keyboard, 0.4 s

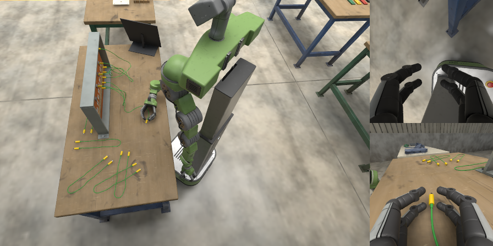R -172 1246 734, -18 31 -93, -98 0 19, 22, tips 18 -19 147, 18 19 146, -18 18 147, -18 -18 146. L 156 1542 396, 15 96 -25, -78 27 56, 40, tips 18 28 147, 18 -28 147, -18 -28 147, -18 28 147. Base. Camera 2112, 7 87 49, 100 -8 0

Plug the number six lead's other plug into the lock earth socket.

R> d1 f1 middle 0 -16 -5 ring 0 16 -6
